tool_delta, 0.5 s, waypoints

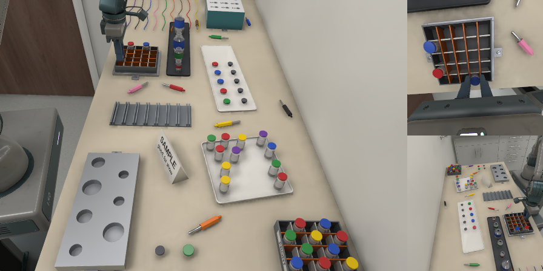R -241 538 872, -1 100 1, 5 1 -100, 20. Camera 587, 5 72 69, 100 -7 0

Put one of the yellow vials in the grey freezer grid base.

R500500499500500500510
